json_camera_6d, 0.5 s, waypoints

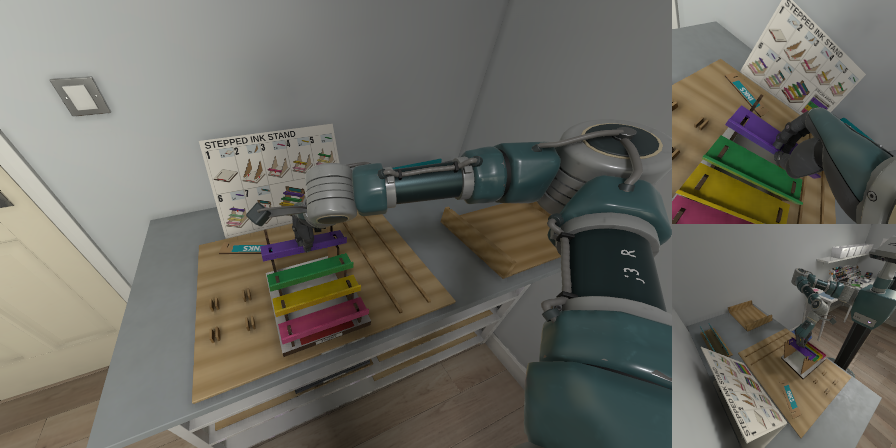R -65 44 557, -4 75 66, -34 -63 70, 0, tips 15 38 123, 25 51 124, 6 51 124, -9 41 57, -20 38 54. Base. Head -21 40. Camera 560, 0 -77 -64
{"arm": {"position": [-0.065, 0.044, 0.557], "rotation": [-0.939, 0.193, -0.283, -0.340, -0.628, 0.700], "gripper": 0.000, "thumb": [0.015, 0.038, 0.123], "index": [0.025, 0.051, 0.124], "middle": [0.006, 0.051, 0.124], "ring": [-0.009, 0.041, 0.057], "little": [-0.020, 0.038, 0.054]}, "base": [0.000, 0.000, 0.000], "head": [-0.366, 0.692]}

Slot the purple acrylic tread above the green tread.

{"arm": {"position": [-0.065, 0.046, 0.560], "rotation": [-0.938, 0.173, -0.300, -0.339, -0.635, 0.694], "gripper": 0.000, "thumb": [0.019, 0.067, 0.108], "index": [0.020, 0.038, 0.118], "middle": [0.005, 0.037, 0.116], "ring": [-0.010, 0.041, 0.058], "little": [-0.019, 0.038, 0.054]}, "base": [0.000, 0.000, 0.000], "head": [-0.364, 0.693]}
